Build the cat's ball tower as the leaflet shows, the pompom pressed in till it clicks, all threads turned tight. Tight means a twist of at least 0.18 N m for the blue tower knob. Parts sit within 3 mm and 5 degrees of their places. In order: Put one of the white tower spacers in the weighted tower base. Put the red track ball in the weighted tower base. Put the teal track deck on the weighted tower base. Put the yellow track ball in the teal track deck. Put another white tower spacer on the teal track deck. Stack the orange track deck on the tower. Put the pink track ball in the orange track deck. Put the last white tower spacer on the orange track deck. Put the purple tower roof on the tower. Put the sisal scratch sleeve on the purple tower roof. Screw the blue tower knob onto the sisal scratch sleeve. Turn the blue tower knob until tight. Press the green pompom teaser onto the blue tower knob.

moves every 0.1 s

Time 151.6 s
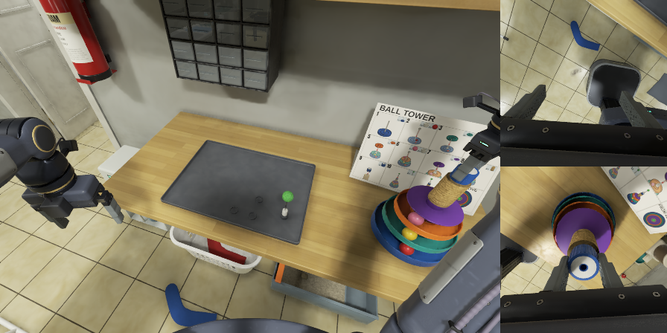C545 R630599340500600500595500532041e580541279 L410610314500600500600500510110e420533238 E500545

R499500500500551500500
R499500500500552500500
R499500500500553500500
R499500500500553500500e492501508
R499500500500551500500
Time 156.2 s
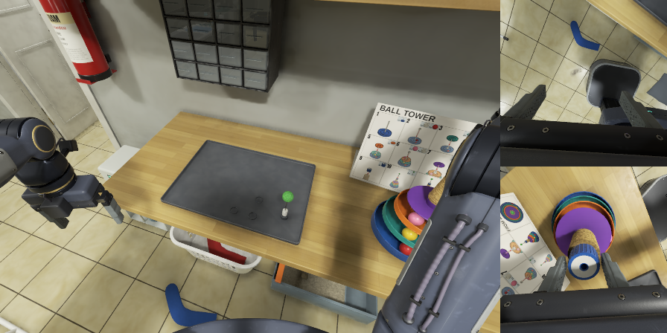C545 R630599340500600500435500424051e572542288 L410610314500600500600500510110e420533238 E500545

R499499498500448500500
R499499499500447500500
R500499499500448500500
R500500499500448500500
R500500499500448500500
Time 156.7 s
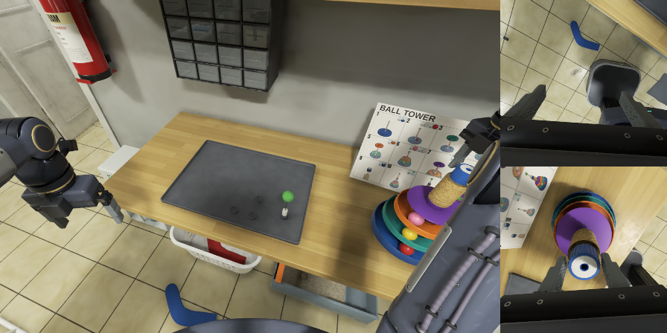C545 R630599340500600500529500404051e575541284 L410609314500600500600500510110e420533238 E500545

R500499499500448500500
R500499499501447500500
R499499499501447500500
R499499499500447500500
R500499499500448499500
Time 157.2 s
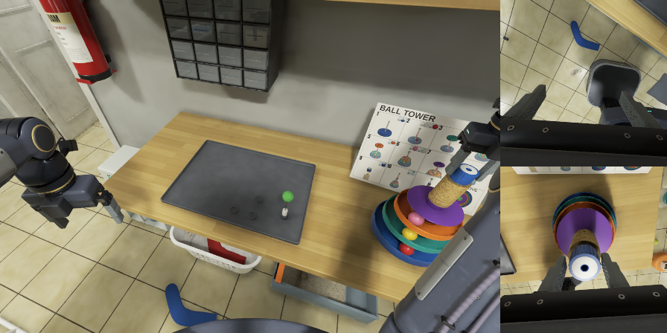C545 R630599340500600500596500472051e579541280 L410609314500600500600500510110e420533238 E500545

R500499499500447500500
R500499498500448500500
R500500499500448500500e502500498
R499499499500449500500
R499499499500448500500
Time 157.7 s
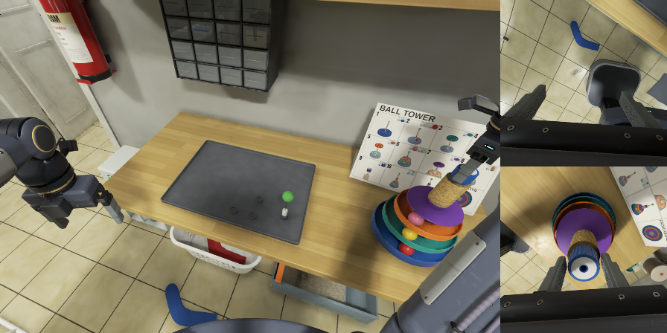C545 R630599340500600500576501565051e581541279 L410610314500600500600500510110e420533238 E500545

R500499499501447500500
R500499499501448500500
R500499499500448499500
R500499499500447500500
R500499499500447500500
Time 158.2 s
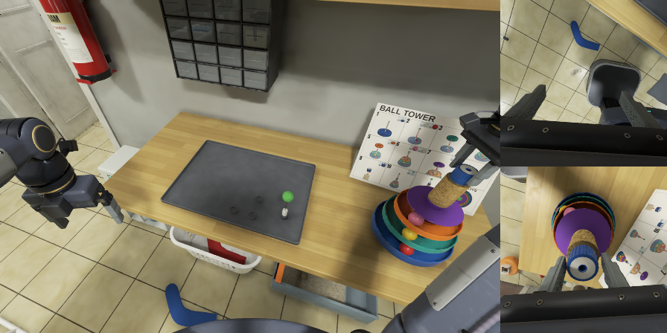C545 R630599340500600500486500599051e584542276 L410610314500600500600500510110e420533238 E500545

R499500499501451500500
R499499498501470500500
R500499498500489500500
hold
R499500500500500500485
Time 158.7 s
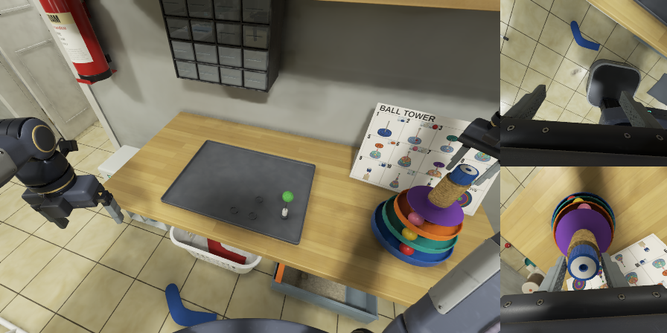C545 R630599339500600500442500581051e585542275 L410610314500600500600500510110e420533238 E500545

hold
hold
hold
R499499500500504500500
R499499500500523500500
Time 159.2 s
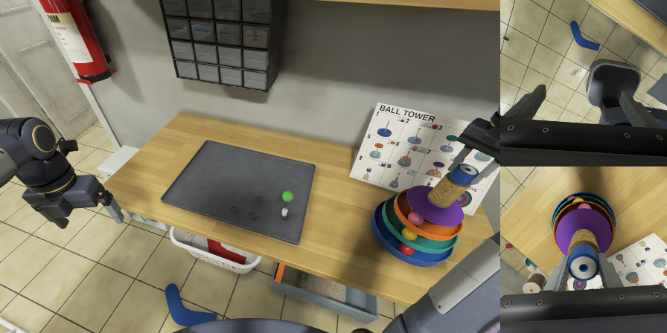C545 R630599340500600500444500583041e585542276 L410610314500600500600500510110e420533238 E500545

R499499500500542500493
R499499500500551500504
R499499500500553500500
R499499499500554500500e493499505
R499499499500554500500
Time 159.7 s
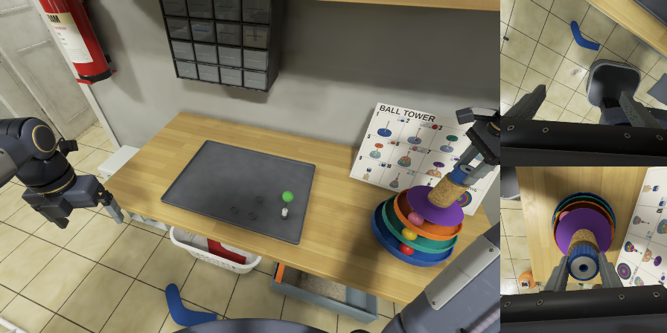C545 R630599340500600500531500595041e583542277 L410610314500600500600500510110e420533238 E500545

R499499500500553500500
R499499500500552500500
R499499500500553500500
R499499499500552500500
R499499499500552500500
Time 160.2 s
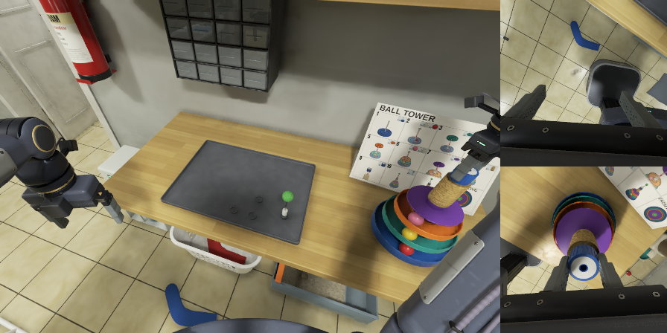C545 R630599340500600500597500525041e580541279 L410609314500600500600500510110e420533238 E500545

R499499499500553500500
R499499499500553500500
R499499500500552500500e492500508
R499499499500552500500
R499499500500552500500
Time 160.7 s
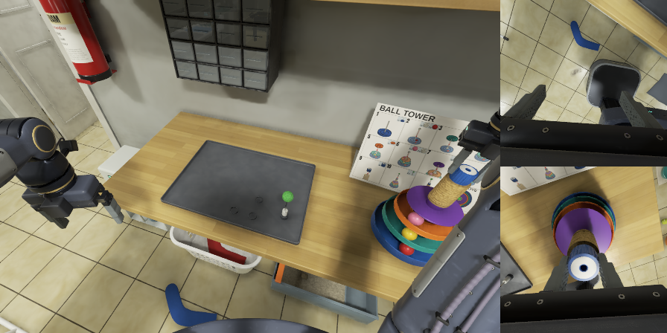C545 R630600340500600500573500432041e577541282 L410610314500600500600500510110e420533238 E500545

R499499499500552500500
R499499499500553500500
R499499499500553500500
R499499500500552500500
R499499500500553500500e491503510
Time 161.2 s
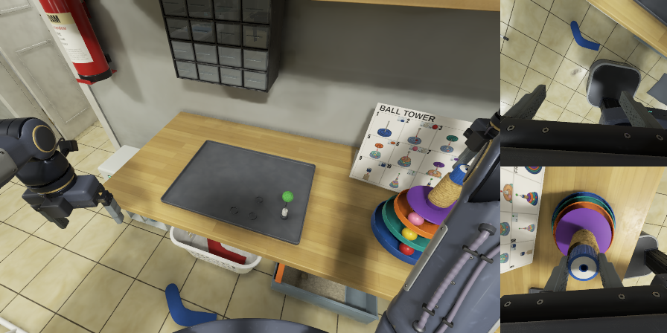C545 R630600340500600500481500402041e574542285 L410610314500600500600500510110e420533238 E500545

R499499500500552500500
R499499500500552500500
R499499500500552500500
R499499500500552500500
R499500500500552500500
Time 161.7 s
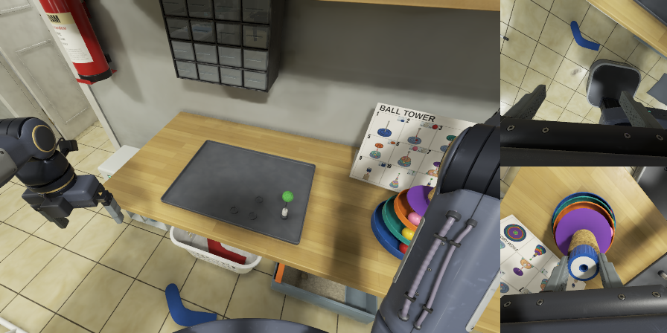C545 R630600340500600500407500463041e569543290 L410610314500600500600500510110e420533238 E500545

R499500500500553500500e491505512
R499500500500552500500
R499500500500553500500
R499500500500549500500
R499499500500531500500
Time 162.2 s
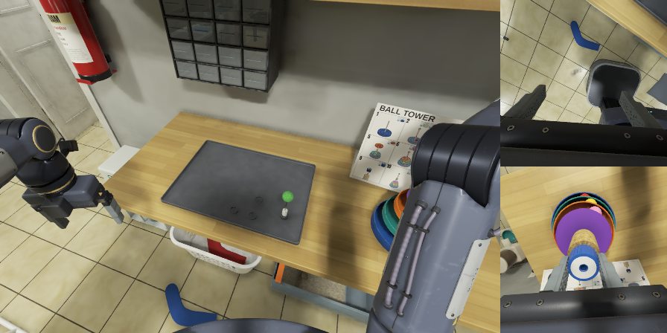C545 R630600340500600500418500557041e565546296 L410610314500600500600500510110e420533238 E500545

hold
hold
hold
R500499499500500500500
hold
hold
hold
R500499499500500500500
hold
hold
hold
R500499499500500500510
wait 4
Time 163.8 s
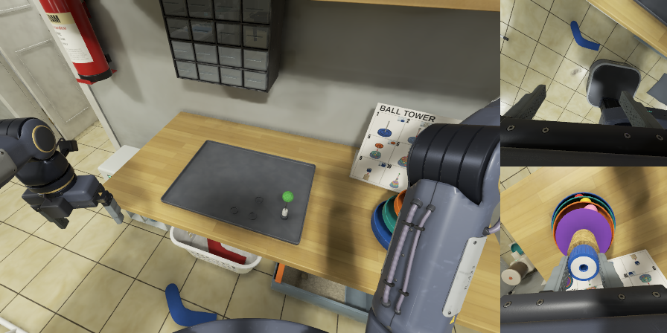C545 R630600339500600500424500565041e565546296 L410610314500600500600500510110e420533238 E500545

hold
hold
hold
R499500499500494500500
R499500499500475500500
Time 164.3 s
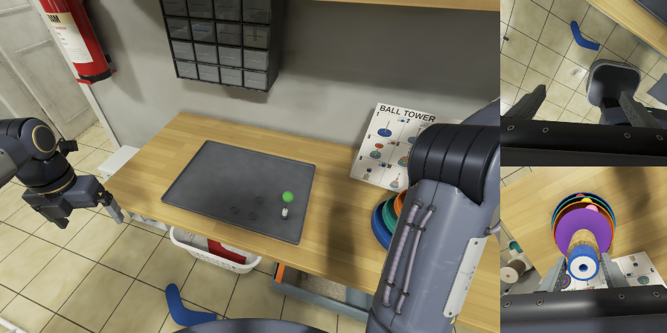C545 R630600340500600500418500558051e565546296 L410610313500600500600500510110e420533238 E500545

R499499499501456500500
R500499499501448500500
R500499499500449500500
R500499499500447500500
R500499499500448500500
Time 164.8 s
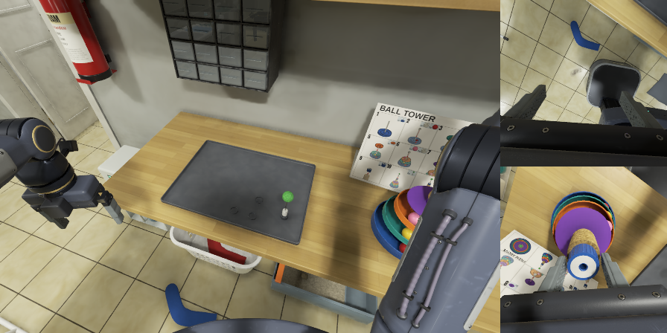C545 R630600340500600500406500465051e569543290 L410610314500600500600500510110e420533238 E500545

R500500499500448500500
R499499499501447500500
R499499498501448500500
R500499499500448500500e505499495
R500500499500449500500
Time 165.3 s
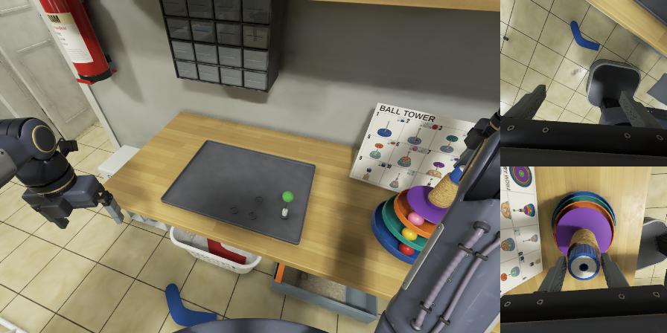C545 R630600340500600500480500402051e573542286 L410610314500600500600500510110e420533238 E500545

R500500499500448500500
R500499498500448500500
R500499499500448500500
R499499499501448500500
R499499499501448500500
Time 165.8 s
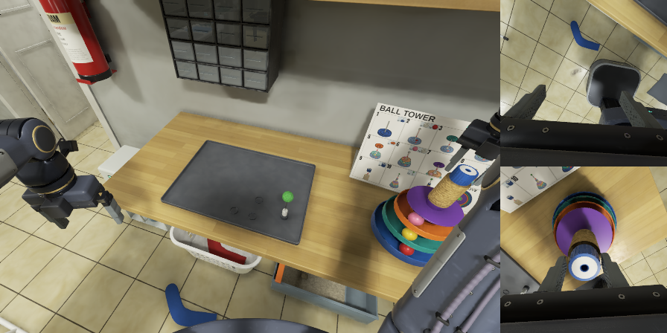C545 R630600339500600500571501430051e577541282 L410610314500600500600500510110e420533238 E500545

R500499499500448500500
R500499499500448500500
R500499499500448499500
R500499499500447499500
R499499499500448500500
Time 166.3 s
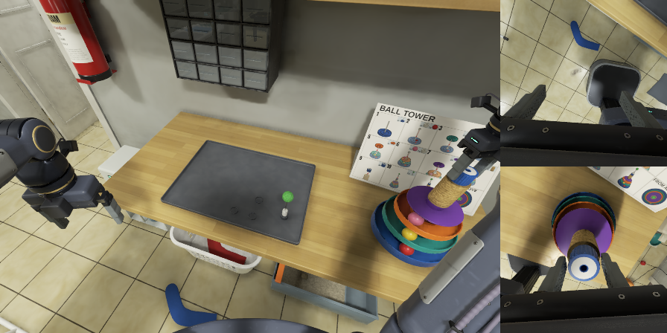C545 R630600340500600500598500522051e581541279 L410610314500600500600500510110e420533238 E500545

R499499499500448500500e502501498
R500499499500448500500
R499499499500447500500
R500500499501447500500
R500500499501448500500
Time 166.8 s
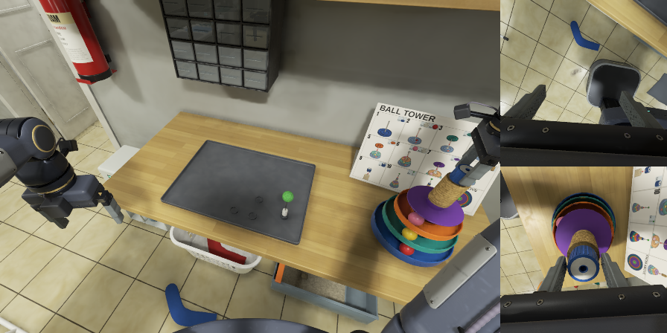C545 R630600340500600500535500594051e583542277 L410610314500600500600500510110e420533238 E500545

R500499499500448500500
R499499499500447500500
R500499499500448500500
R500499498501452500500
R500499499501472500500
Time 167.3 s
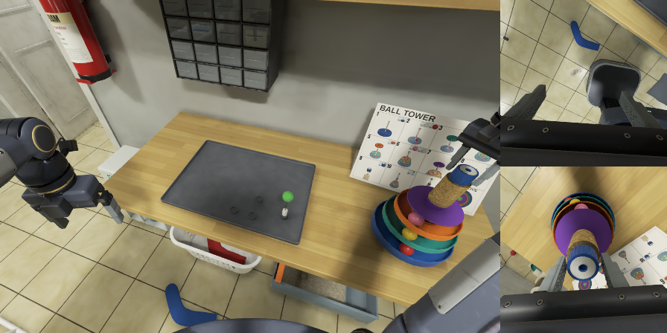C545 R630600339500600500446500584051e585542275 L410610314500600500600500510110e420533238 E500545

R499499499500491500500
hold
R500499499500500500485
hold
hold
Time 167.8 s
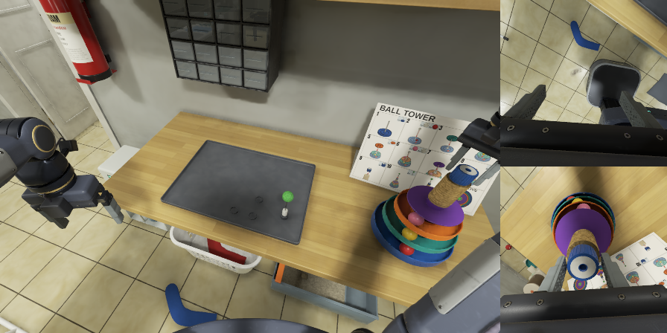C545 R630600340500600500444500583048e586542275 L410610314500600500600500510110e420533238 E500545

hold
hold
hold
R499500499500505500492
R499500499500524500500
R499500499500543500500
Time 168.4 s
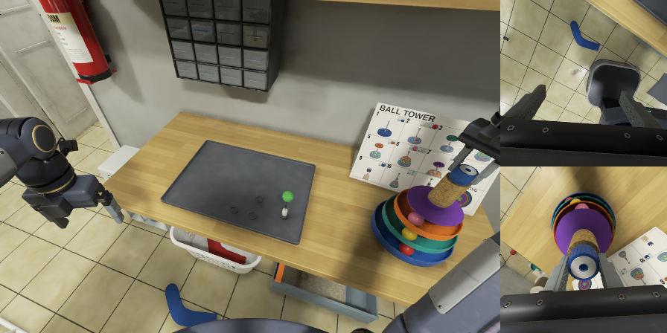C545 R630600340500600500457500590041e585542276 L410610314500600500600500510110e420533238 E500545

R499500499500551500500
R499500499500551500500
R499500499500551500500
R499500500500552500500e492498506
R499500500500552500500
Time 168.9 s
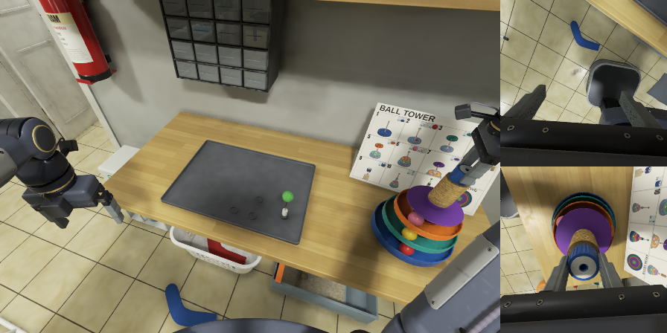C545 R630600340500600500551500586041e583542278 L410610314500600500600500510110e420533238 E500545

R499500500500552500500
R499500500500552500500
R499500500500551500500
R499500500500552500500
R499500500500552500500
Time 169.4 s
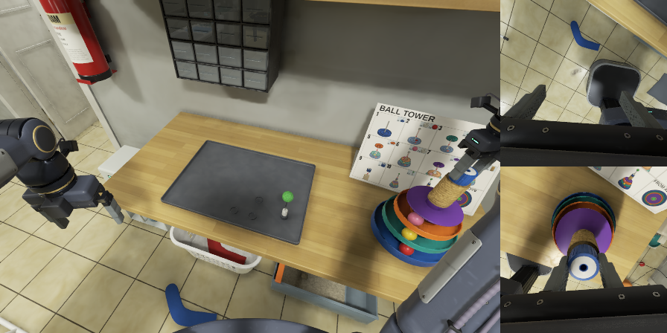C545 R630600340500600500600500504041e580541280 L410610314500600500600500510110e420533238 E500545

R499500500500552500500
R499500500500552501500
R499500500500553501500
R499500500500553501500
R499500500500551500500e492501508
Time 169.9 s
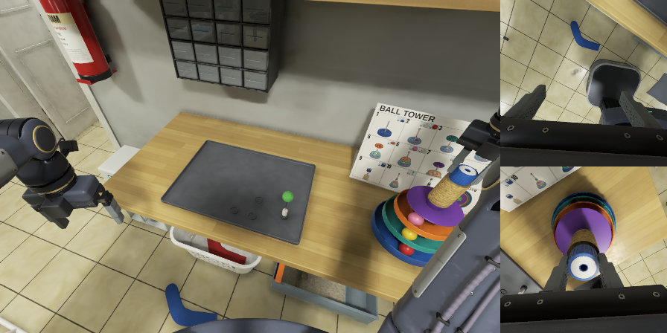C545 R630600340500600500558500418041e577541282 L410610314500600500600500510110e420533238 E500545

R499500500500551500500
R499500500500552500500
R499500500500553500500
R499500500500552500500
R499500500500548500500
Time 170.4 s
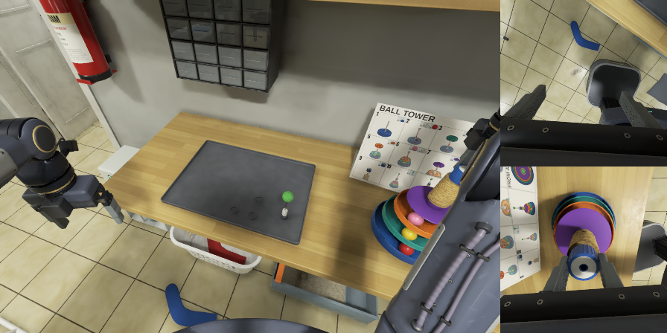C545 R630600340500600500464500407041e573542286 L410610314500600500600500510110e420533238 E500545

R500499499500483500500
hold
R500499499500482500504
R500499499500497500500
hold
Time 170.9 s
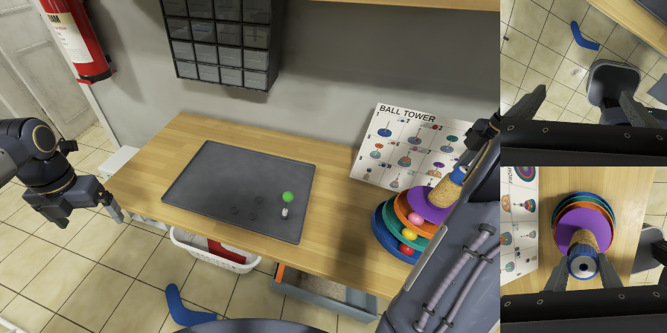C545 R630600340500600500478500402041e574542285 L410610314500600500600500510110e420533238 E500545

R500499499500502500490
R500499499500507500500
R500499499500510500500
hold
hold
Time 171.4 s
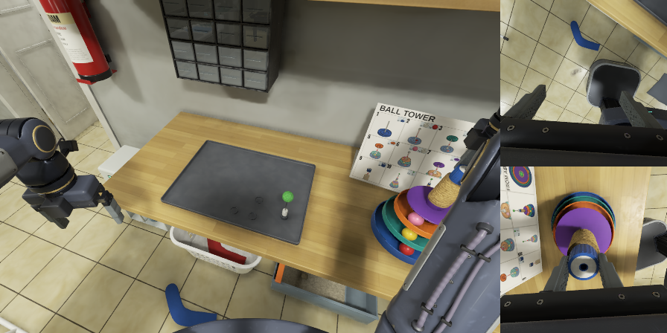C545 R630600340500600500470500405041e574542285 L410610314500600500600500510110e420533238 E500545

hold
R500499499500501500515
hold
hold
hold
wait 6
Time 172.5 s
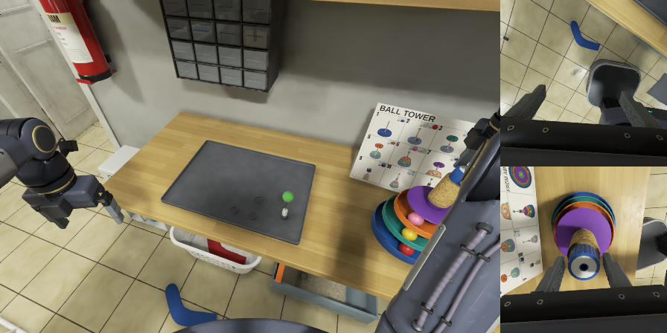C545 R630600339500600500469500405056e574542285 L410610314500600500600500510110e420533238 E500545

R500490499
R497482499501499499500
R486484498502495497500
R474490497503489495500
R467498494504486494500
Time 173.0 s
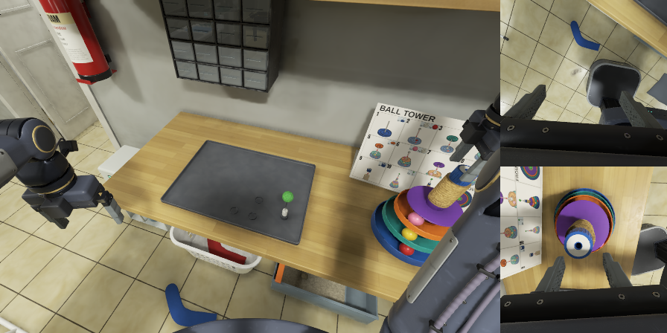C545 R623594339505600503480504402056e571537279 L410610313500600500600500510110e421533238 E500545

R464505492504484495484
R463508489504483497500
R463509487504483498500
R463509485504483498500
R462509483504482499500
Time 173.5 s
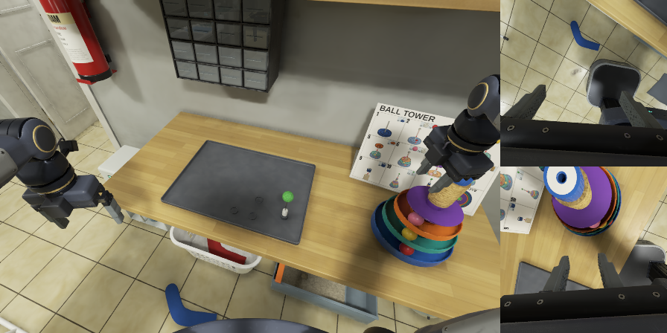C545 R602599333509599514513513402040e574532252 L410610314500600500600500510110e421533238 E500545

R461509480503482498500
R462509478503483498500
R461510477504483497500
R461511475504483495500e529520471
R461512476505485493500e525519477
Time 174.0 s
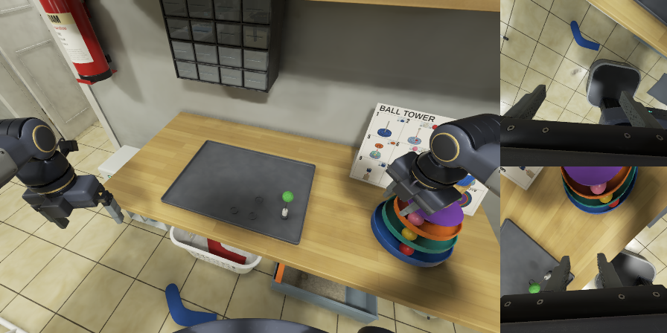C545 R581605321510596524545517412040e591541232 L410610314500600500600500510110e420533238 E500545

R462512478506487492500e518516483
R464512481507488490500e512511490
R468511487508490489500
R471510494508492488500
R474509500509493487500
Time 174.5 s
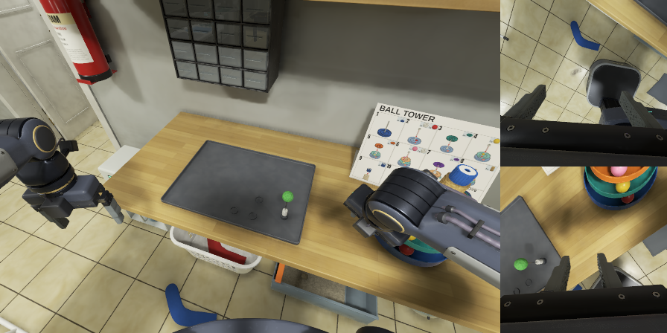C545 R563611315524588542565517426040e596545229 L410610314500600500600500510110e420533238 E500545

R474508507509493487500
R474507513509492487500
R472507520509491488500
R469508525508490489500
R465511528506488489500
